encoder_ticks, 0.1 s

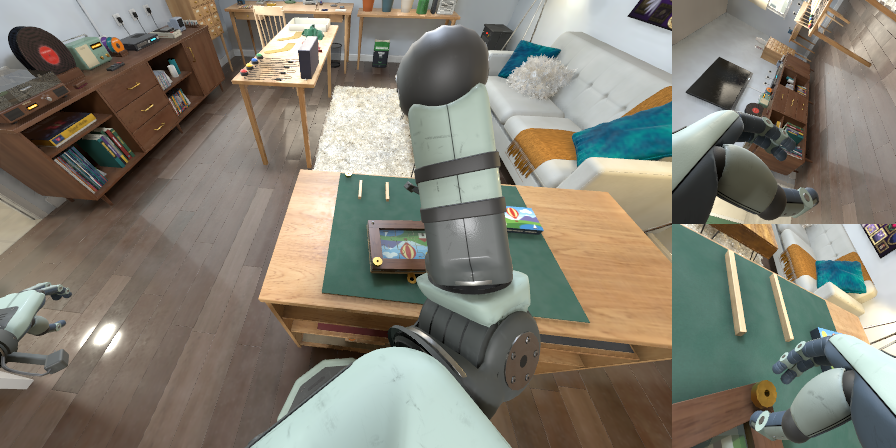R joints 137 11 -45 126 6 9 53, 301 -536 75, 0 0 -100, 1 -100 0, 39, tips 12 14 105, 20 65 105, 6 65 105, -8 34 55. L joints 161 61 2 124 10 24 -71, 524 329 155, 41 10 -91, -89 27 -37, 39, tips 12 -13 105, 20 -65 105, 5 -65 105, -8 -34 55. Torso joints 675. Base. Head -34 52. Camera 116 -40 601, 51 -34 -79, -56 -83 0
3612,2169,1537,3485,2117,2145,2646,39,12,14,105,20,65,105,6,65,105,-8,34,55,3879,2737,2073,3462,2166,2327,1242,39,12,-13,105,20,-65,105,5,-65,105,-8,-34,55,675,0,0,2048,1664,2642

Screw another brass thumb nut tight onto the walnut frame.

3624,2210,1414,3517,1880,2291,2280,39,12,14,105,20,66,105,6,65,105,-9,34,55,3878,2736,2075,3461,2166,2326,1243,40,12,-13,105,20,-64,105,5,-65,105,-8,-34,56,674,0,0,2048,1665,2642
